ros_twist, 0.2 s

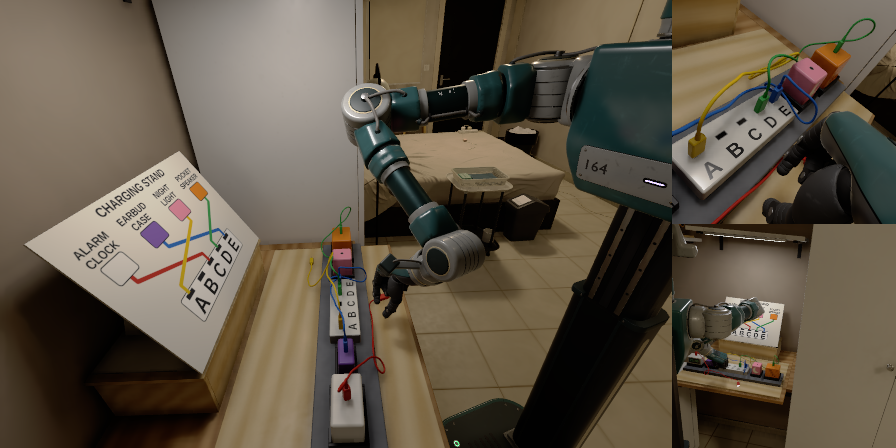R 410 -142 94, 24 -3 -97, 3 -100 3, 13, tips 14 27 125, 15 66 125, 6 44 74, -10 40 66, -21 39 59. Base. Camera 628 283 556, -25 -84 -49, -95 31 -5

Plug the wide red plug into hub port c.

twist: {linear: {x: -0.133, y: -0.222, z: -0.043}, angular: {x: 0.07, y: 0.98, z: 0.04}}
gripper: {position: 0.013}
thumb: {thumb_x: 0.000, thumb_y: 0.000, thumb_z: 0.000}
index: {index_x: 0.000, index_y: 0.000, index_z: 0.000}
middle: {middle_x: 0.000, middle_y: 0.000, middle_z: 0.000}
ring: {ring_x: 0.000, ring_y: 0.000, ring_z: 0.000}
little: {little_x: 0.000, little_y: 0.000, little_z: 0.000}
cmd_vel: {linear: {x: 0.000, y: 0.000}, angular: {z: 0.00}}
